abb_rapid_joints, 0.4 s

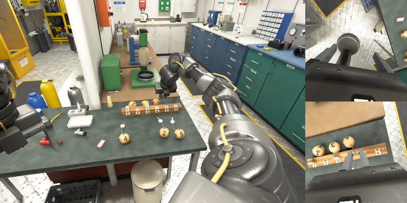R joints 53 71 -31 66 -78 -35 113, 524 -751 105, 35 -35 -87, -71 -71 0, 21. L joints 143 -16 -123 88 -39 52 -157, 449 -87 286, 0 0 -100, 0 -100 0, 110. Torso joints 772. Camera 103 -72 588, 49 -68 -55, -81 -59 0
T_ROB_R: MoveAbsJ [52.8,70.8,-30.7,65.9,-77.9,-35.4,113.1], vmax, fine, tool0;
T_ROB_R: g_MoveTo 21.0;
T_ROB_L: MoveAbsJ [142.7,-15.7,-123.5,87.9,-38.5,51.6,-157.1], vmax, fine, tool0;
T_ROB_L: g_MoveTo 110.0;
Set_torso [772.3];

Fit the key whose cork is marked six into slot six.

T_ROB_R: MoveAbsJ [45.4,77.5,-29.3,65.3,-72.3,-27.3,108.6], vmax, fine, tool0;
T_ROB_R: g_MoveTo 0.0;
